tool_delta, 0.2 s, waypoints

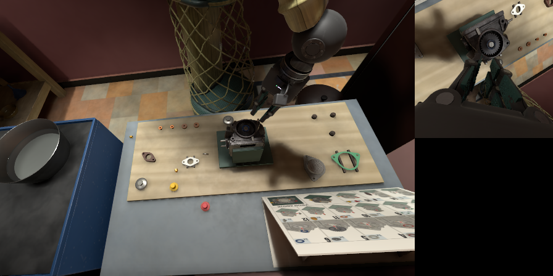R 111 466 335, -28 96 3, -74 -23 64, 20. Camera 670, -9 87 48, 99 10 0

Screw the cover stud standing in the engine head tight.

R502502505520488483500
